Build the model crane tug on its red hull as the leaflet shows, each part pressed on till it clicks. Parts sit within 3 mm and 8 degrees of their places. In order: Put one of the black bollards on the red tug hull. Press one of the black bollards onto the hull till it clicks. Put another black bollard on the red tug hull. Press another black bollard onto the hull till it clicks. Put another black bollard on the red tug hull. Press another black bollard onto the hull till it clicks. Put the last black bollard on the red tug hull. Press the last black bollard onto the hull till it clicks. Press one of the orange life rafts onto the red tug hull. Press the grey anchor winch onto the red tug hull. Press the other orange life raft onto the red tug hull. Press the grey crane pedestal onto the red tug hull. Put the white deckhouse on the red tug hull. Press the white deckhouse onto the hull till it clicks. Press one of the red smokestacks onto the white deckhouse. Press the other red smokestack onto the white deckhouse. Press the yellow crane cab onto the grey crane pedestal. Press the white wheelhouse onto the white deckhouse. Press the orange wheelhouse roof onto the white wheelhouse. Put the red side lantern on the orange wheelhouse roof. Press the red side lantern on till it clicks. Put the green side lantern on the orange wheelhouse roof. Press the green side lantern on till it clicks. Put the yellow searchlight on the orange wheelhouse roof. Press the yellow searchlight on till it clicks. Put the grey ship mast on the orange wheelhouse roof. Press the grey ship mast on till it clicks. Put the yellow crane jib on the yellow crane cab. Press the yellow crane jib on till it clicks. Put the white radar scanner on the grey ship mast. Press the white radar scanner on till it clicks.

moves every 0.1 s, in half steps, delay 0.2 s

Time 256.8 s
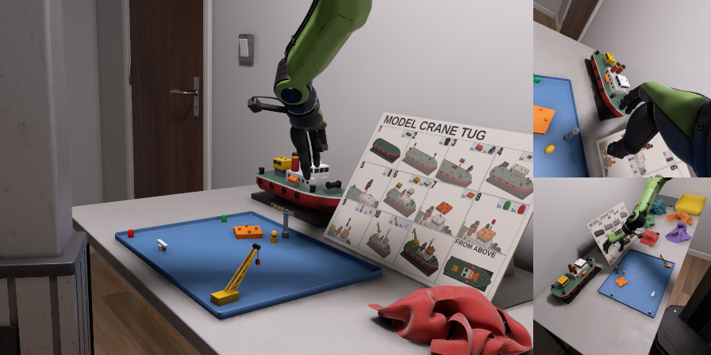C512 R523557544518598505519492598066t515506624i524588626m507588626r490540566e531461468

R470540410474486511500
R482540405477492511500
R492542406481496509500
R498542416491496511500
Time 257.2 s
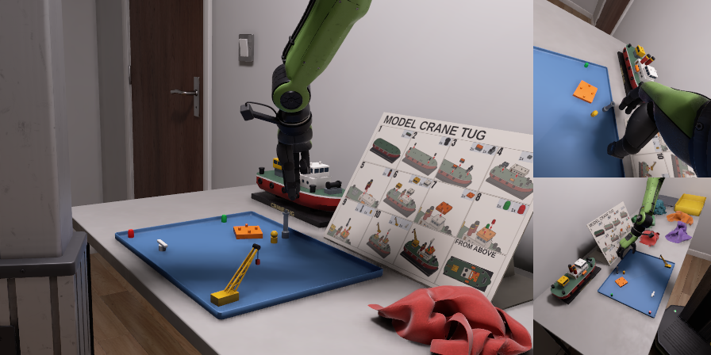C512 R514565526510599489506511599066t515506624i524588626m507588626r490540566e532455470

R499540438501496513500
R497530462505498511500
R498516486
R500504500
